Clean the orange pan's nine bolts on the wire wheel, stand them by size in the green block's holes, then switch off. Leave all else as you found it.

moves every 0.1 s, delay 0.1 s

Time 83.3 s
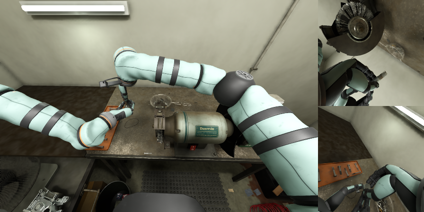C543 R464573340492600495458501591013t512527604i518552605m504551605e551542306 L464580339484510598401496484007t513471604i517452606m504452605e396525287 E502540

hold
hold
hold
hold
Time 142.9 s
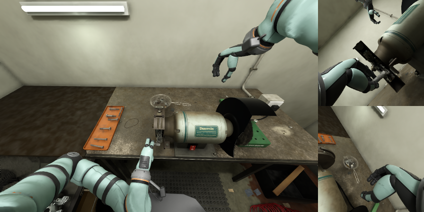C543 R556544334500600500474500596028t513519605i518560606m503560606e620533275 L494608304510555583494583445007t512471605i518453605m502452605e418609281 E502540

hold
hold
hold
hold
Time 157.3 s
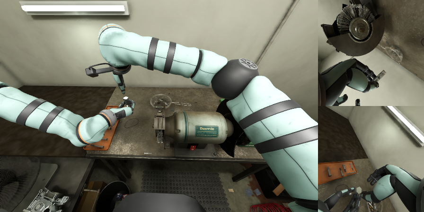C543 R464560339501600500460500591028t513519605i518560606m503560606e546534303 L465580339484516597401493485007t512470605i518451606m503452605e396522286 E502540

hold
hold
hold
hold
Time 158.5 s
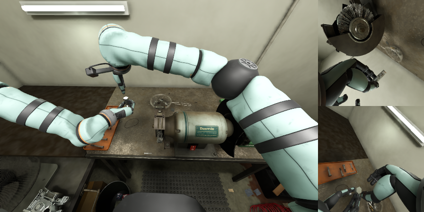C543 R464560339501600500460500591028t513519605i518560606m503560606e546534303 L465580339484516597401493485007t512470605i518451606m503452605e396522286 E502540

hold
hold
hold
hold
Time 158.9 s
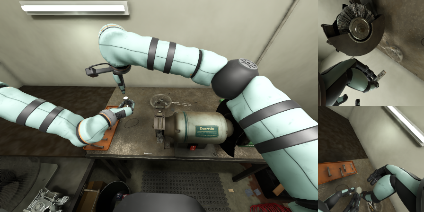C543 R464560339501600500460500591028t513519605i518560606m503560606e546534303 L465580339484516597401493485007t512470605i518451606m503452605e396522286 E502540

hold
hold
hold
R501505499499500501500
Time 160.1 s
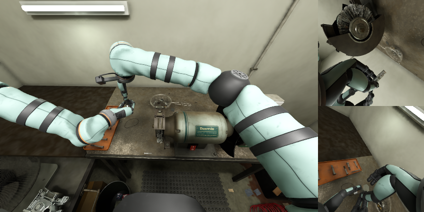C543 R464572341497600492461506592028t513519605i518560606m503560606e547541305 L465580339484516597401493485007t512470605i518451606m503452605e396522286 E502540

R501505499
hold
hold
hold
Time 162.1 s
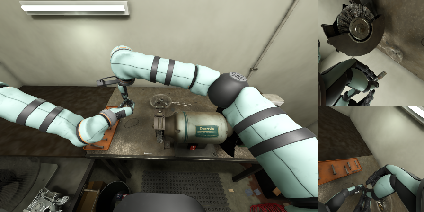C543 R464574341497600492461506592013t513526605i518550605m503553606e547542305 L465580339484516597401493485007t512470605i518452606m504451606e396522286 E502540

hold
hold
hold
hold
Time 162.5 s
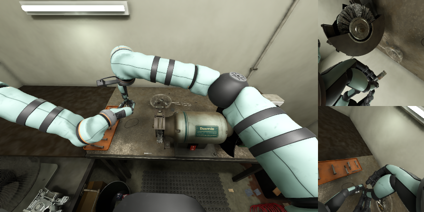C543 R464574341497600492461506592013t513526605i518550605m503553606e547542305 L465580339484516597401493485007t512470605i518452606m504451606e396522286 E502540

hold
Lt502483493
hold
hold
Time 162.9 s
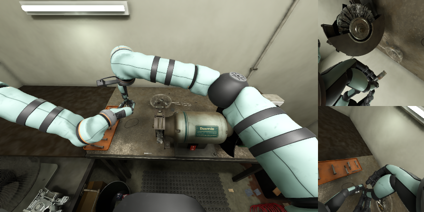C543 R464574341497600492461506592013t513526605i518550605m503553606e547542305 L465580339484516597401493485007t512470605i518452606m504451606e396522286 E502540

hold
hold
hold
hold
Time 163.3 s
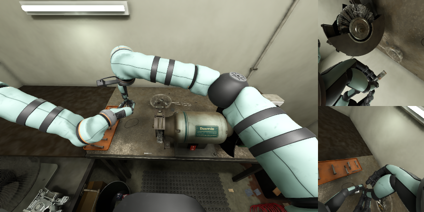C543 R464574341497600492461506592013t513526605i518550605m503553606e547542305 L465580339484516597401493485007t512470604i518452606m504451606e396522286 E502540

hold
hold
hold
Rt500510497
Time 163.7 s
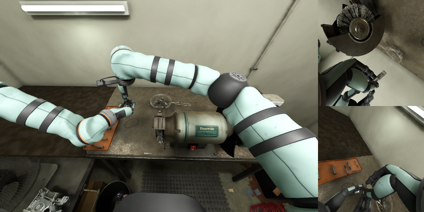C543 R464574341497600492461506592013t513526605i518550605m503553606e547542305 L465580339484516597401493485007t512470604i518452606m504451606e396522286 E502540

hold
hold
hold
hold
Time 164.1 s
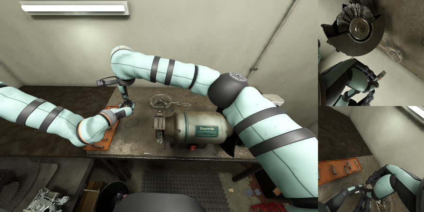C543 R464574341497600492461506592013t513526605i518550605m503553606e547542305 L465580339484516597401493485007t512470604i518452606m504451606e396522286 E502540

hold
hold
hold
hold
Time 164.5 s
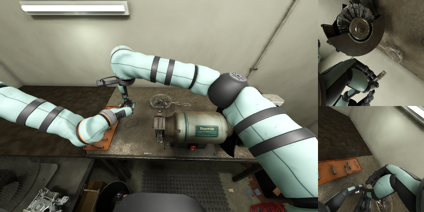C543 R464574341497600492461506592013t513526605i518550605m503553606e547542305 L465580339484516597401493485007t512470604i518452606m504451606e396522286 E502540

Lt503483494
Lt502490497i500506498m500505498
Lt500498500i500501500m500501500
Lt500501500i500499500m500499500
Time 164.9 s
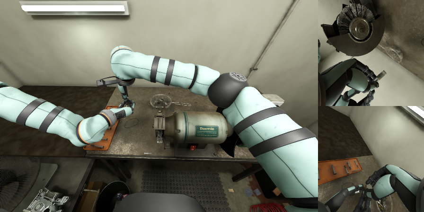C543 R464574341497600492461506592013t513526605i518550605m503553606e547542305 L465580339484516597401493485007t513471605i518452606m504451606e396522286 E502540

Lt500501500i500498500m500498500
Lt500501499i500498499m500498499
Lt500502500i500497500m500498500
Lt500507500i500492500m500493500
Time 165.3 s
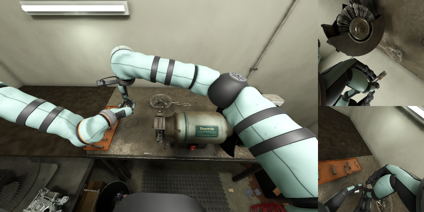C543 R464574341497600492461506592012t513527604i518550605m503553606e547542305 L465580339484516597401493485011t512473605i518450606m504448606e396522286 E502540

hold
hold
Rm501494497
hold
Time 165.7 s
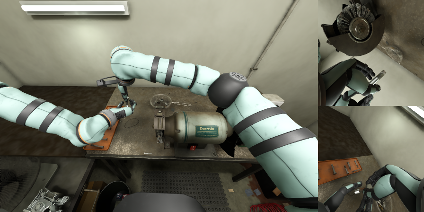C543 R464574341497600492461506592012t513527604i518549605m503553606e547542305 L465580339484516597401493485024t512479605i518442606m504442606e396522286 E502540

hold
hold
hold
L502502500
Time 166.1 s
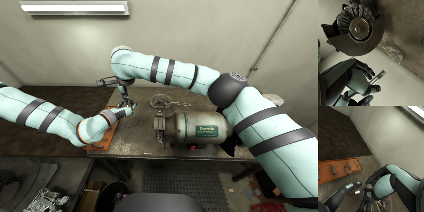C543 R464574341497600492461506592011t513527604i518549605m503553605e547542305 L465580339484516597401493485026t512479605i518442606m504441606e396522286 E502540

L503506504m500501500
R501499499 L504509506e501504502
R501495499 L505510503500499499500e500509503
R502489498 L502512501499496497500e498510503
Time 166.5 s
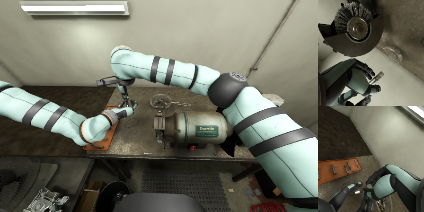C543 R464573341497600492461506592011t513527604i518549605m503553605e547542305 L465582341484516597401493485025t512480605i518442606m504442606e397524288 E502540

R503481498t499508498 L498512501498492494500
R506473498501499500500 L494511503498489490500
R513466496502498499500t499510497i500495498 L489509504497485486500
R521463493502498499500t499512496m500493498 L485508504496483484500
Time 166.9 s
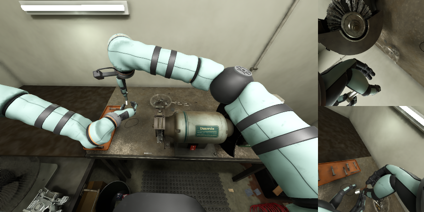C543 R465565341497600492460506592012t513527604i518549605m503553605e547537304 L464587342475521595403502474025t512480605i518442606m504442606e397532291 E502540

R531462492503498499500t500513496i500495498 L483508505495482484500e496508498
R540464492504498499500 L483507506495481484500
R547471495504498499500m501492497 L484507506496481484500
R552480499503499499500 L483508506496482483500
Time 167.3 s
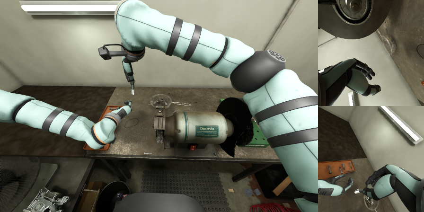C543 R477549338498600497458502591010t513528604i518548604m503553606e559529304 L456591345457536583417522448025t512480605i518442606m504442606e395539291 E502540

R556489503501501499500 L483508508495482483500
R559496507500503499500 L483508509495481484500e497502498
R561499509499504499500 L483508509496481484500e499499499
R562501509499504499500 L483508509496482484500
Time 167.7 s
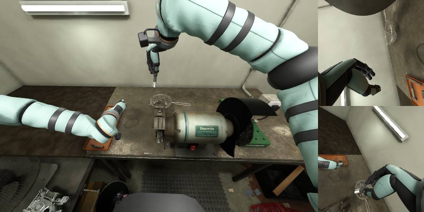C543 R501542340499600501459499591010t513528604i518548604m503553606e579527301 L447594348448554566443535426025t512480605i518442606m504442606e393544291 E502540

R562501509500503500500e541508485 L482508510495482483500
R562501509500503500500 L481509511495483483500
R562501509499504499500 L481511512494485483500
R562501509499504499500 L480513514492489483500
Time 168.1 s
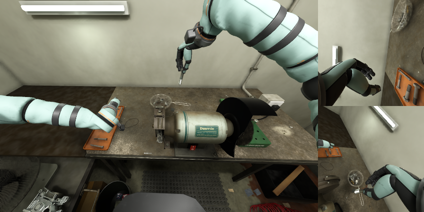C543 R527542344499600501463499593010t513528604i518548604m503553606e598532294 L439599352449572547475540412025t512480605i518442606m504442606e392545290 E502540

R561501508500503499500 L479515515490494482500
R551501506500502499500 L482514513491498484500
R528500502 L491507507495500491500
hold
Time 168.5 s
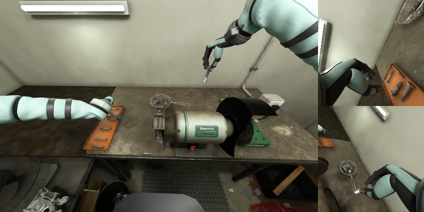C543 R552542348499600500467500594010t513528604i518548604m503553606e611535285 L430605358465589530495530405025t512480605i518442606m504442606e387544285 E502540

hold
hold
hold
hold
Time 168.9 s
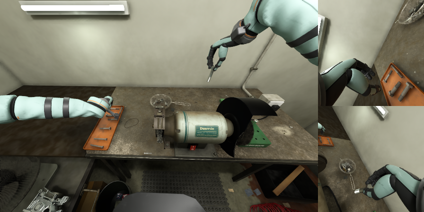C543 R554542348500600500467500595010t513528604i518548604m503553606e612535284 L430605359467590529495529404025t512480605i518442606m504442606e387544285 E502540

R500502499
hold
Rt501512496m501491496
hold
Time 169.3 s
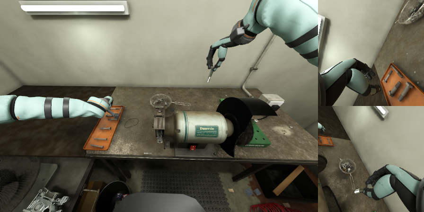C543 R554542348500600500467500595010t513528604i518548604m503553606e612535284 L430605359467590529495529404025t512480605i518442606m504442606e387544285 E502540

hold
hold
hold
R527501500 L490510507494501491500
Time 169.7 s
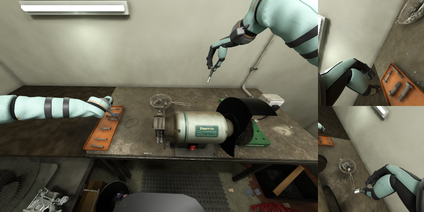C543 R554542348500600500467500595010t513528604i518548604m504553606e612535284 L430605359467590529495529404025t512480605i518442606m504442606e387544285 E502540

R553501502500499501500 L480519515489502482500e491493488
R562502501500497501500 L480520517489503480500e494494492
R562503500500496500500 L482520516490503482500
R561503499500496499500e513506484 L486519512493502487500
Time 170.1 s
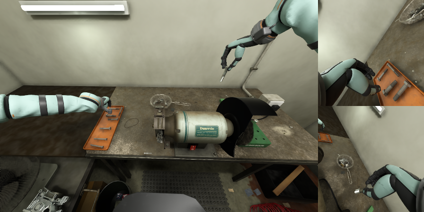C543 R572542349499600500465500594010t513528604i518548604m504553606e619538277 L424612364487598517498517401025t512480605i518442606m504442606e385544282 E502540

R561503499500496499500e510504486 L491518507496501491500
R561503499500496500500 L496513503
R560505499500496500500 L499508500
R554512497501496499500 L501505498
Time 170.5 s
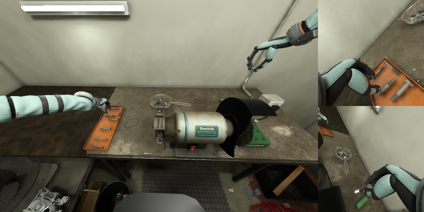C543 R598543349499600500459500591010t513528604i518548604m504553606e625541269 L420620368502600510497510400025t512480605i518442606m504442606e385546283 E502540

R546521496501497499500
R537533494501497498500
R529544492501497498500 L501500499
R523551491502498499500
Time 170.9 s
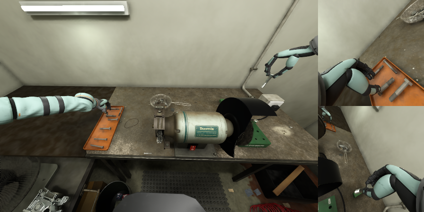C543 R619552348500600501454499589010t513528604i518548604m504553606e628545264 L420621367501600510497510401025t512480605i518442606m504442606e385547284 E502540

R519554491502498499500
R515556492501498499500
R511557493i499497499m500491496
R507555495
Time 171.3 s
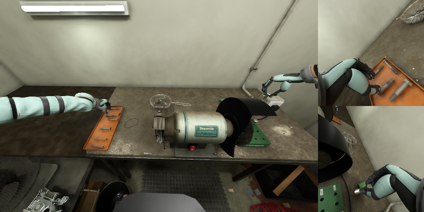C543 R628575345501600503451498587010t513528604i518548604m504553606e633555255 L420621368501600510497510401025t512480605i518442606m504442606e385547284 E502540

R504551496500500499500
R503545497
R501539498
R500531499
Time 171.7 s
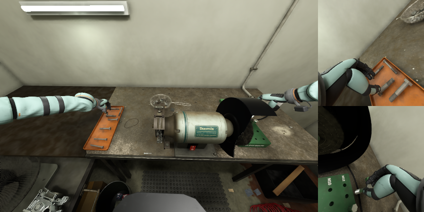C543 R630597344502600503451498587010t514528604i518549605m503553606e633564251 L420621368501600510497510401025t512480605i518442606m504442606e385547284 E502540

R500524499
R500516499
R501510499
hold
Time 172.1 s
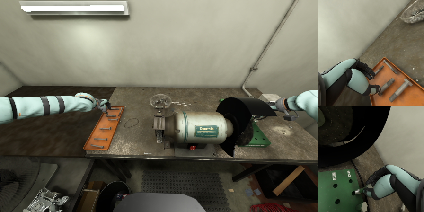C543 R630608344502600503451498587010t514528604i518549605m503553606e632570251 L420621368501600510497510401025t512480605i518442606m504442606e385547284 E502540

R500502499
hold
hold
hold
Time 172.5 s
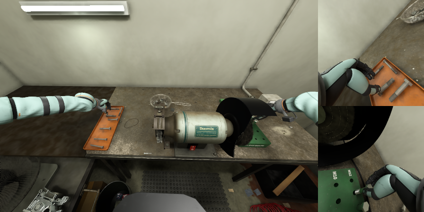C543 R630609344502600503451498587010t514528604i518549605m503553606e632570251 L420621368501600510497510401025t512480605i518442606m504442606e385547284 E502540

hold
Rt499511496
hold
hold
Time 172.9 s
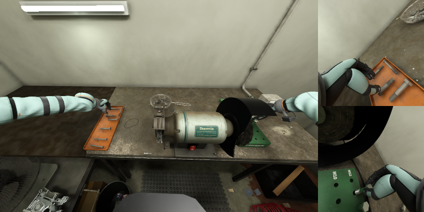C543 R630609344502600503451498587010t514528604i518549605m503553606e632570251 L420621368501600510497510401025t512480605i518442606m504442606e385547284 E502540

hold
hold
hold
hold
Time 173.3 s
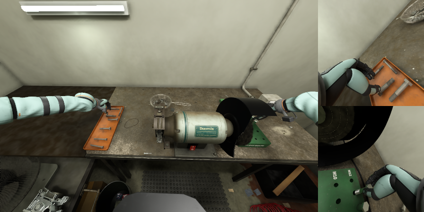C543 R630609344502600503451498587010t513528604i518549605m503553606e632570251 L420621368501600510497510401025t512480605i518442606m504442606e385547284 E502540

hold
hold
hold
hold
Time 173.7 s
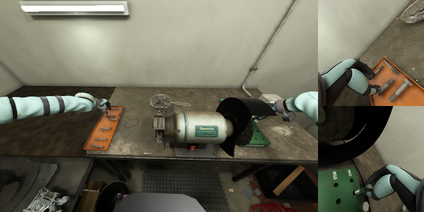C543 R630609344502600503451498587010t513528604i518549605m503553606e632570251 L420621368501600510497510401025t512480605i518442606m504442606e385547284 E502540

hold
hold
hold
hold
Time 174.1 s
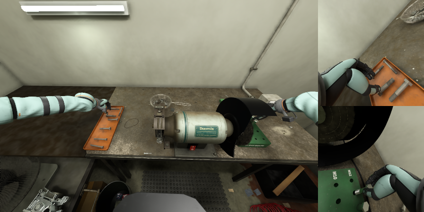C543 R630609344502600503451498587010t513528604i518549605m503553606e632570251 L420621368501600510497510401025t512480605i518442606m504442606e385547284 E502540

Rt498511496m501491496
hold
hold
hold
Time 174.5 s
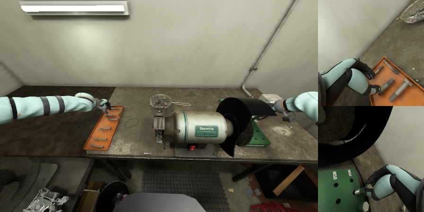C543 R630609344502600503451498587010t513528604i518548605m503553606e632570251 L420621368501600510497510401025t512480605i518442606m504442606e385547284 E502540

hold
hold
hold
hold
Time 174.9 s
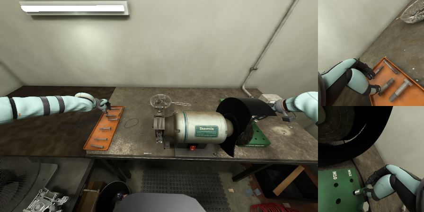C543 R630609344502600503451498587011t512528604i518548605m503553606e632570251 L420621368501600510497510401025t512480605i518442606m504442606e385547284 E502540

hold
hold
hold
hold
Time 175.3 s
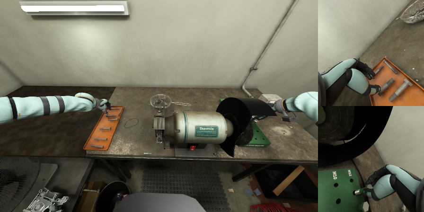C543 R630609344502600503451498587011t512528604i518548605m503553606e632570251 L420621368501600510497510401025t512480605i518442606m504442606e385547284 E502540

hold
hold
hold
hold
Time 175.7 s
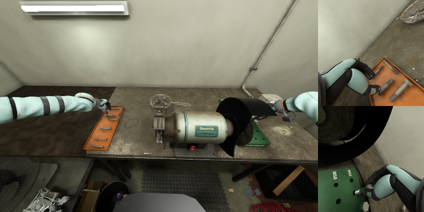C543 R630609344502600503451498587011t512528604i518548605m503553606e632570251 L420621368501600510497510401025t512480605i518442606m504442606e385547284 E502540

hold
hold
hold
hold
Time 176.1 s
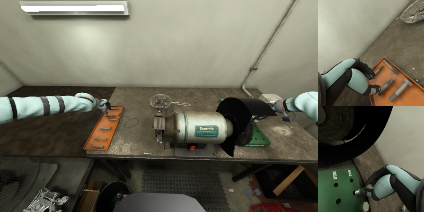C543 R630609344502600503451498587011t512528604i518548605m503553606e632570251 L420621368501600510497510401025t512480605i518442606m504442606e385547284 E502540

hold
hold
hold
hold
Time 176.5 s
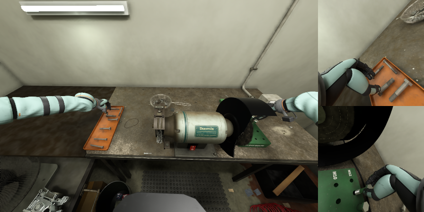C543 R630609344502600503451498587011t512528604i518548605m503553606e632570251 L420621368501600510497510401025t512480605i518442606m504442606e385547284 E502540

hold
hold
hold
hold
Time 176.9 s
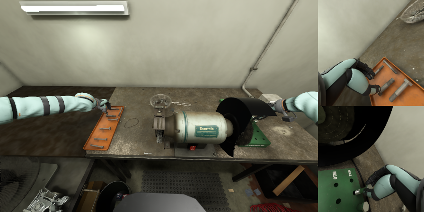C543 R630609344502600503451498587011t512528604i518548605m503553606e632570251 L420621368501600510497510401025t512480605i518442606m504442606e385547284 E502540

hold
hold
hold
Rt500512496i500498499m501490495
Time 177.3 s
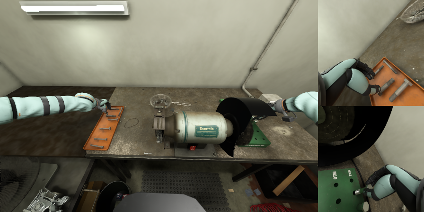C543 R630609344502600503451498587011t512528604i518548605m503553606e632570251 L420621368501600510497510401025t512480605i518442606m504442606e385547284 E502540

hold
hold
hold
hold
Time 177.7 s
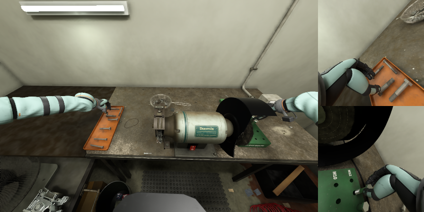C543 R630609344502600503451498587011t513528604i518548604m504553605e632570251 L420621368501600510497510401025t512480605i518442606m504442606e385547284 E502540

hold
hold
hold
R500502498 L500504499t501498499i500502499m500501499
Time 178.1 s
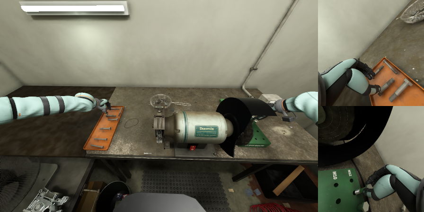C543 R630609344502600503451498587011t513528604i518548604m504553605e632570251 L420621368501600510497510401025t512480605i518442606m504442606e385547284 E502540

R499504498 L500509499t500498500m500502500
R500505499 L500515499i500502500
R500505499 L499519499t500499500m500501500
R500506499 L499519499
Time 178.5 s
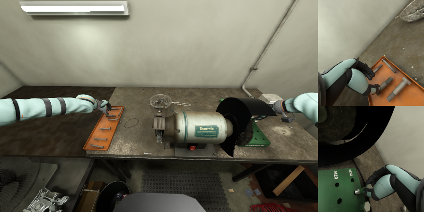C543 R630611343502600503451498587011t513528604i518548604m504553605e632571251 L420624368501600510498510401022t513478605i518444605m504444606e386549284 E502540

R500506499 L500517499
L500514498
L500511498
L501507499
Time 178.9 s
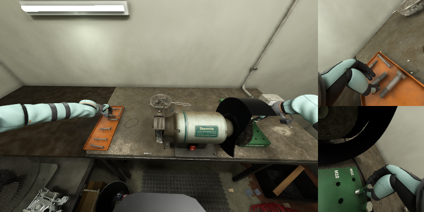C543 R630612343502600503451498587011t513528604i518548604m504553605e632572251 L419631367501600510497510401021t513477604i518444606m504444605e386554285 E502540

L501505499
L500504499
hold
L500504500
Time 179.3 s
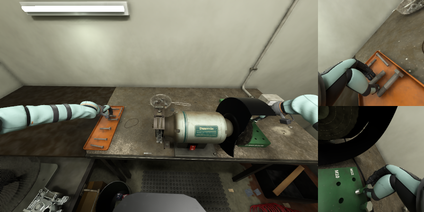C543 R630612343502600503451498587011t513528604i518548604m504553605e632572251 L420633368501600510497510401020t512477604i518444606m504444605e387555286 E502540

hold
hold
Lt501500501
R500501501
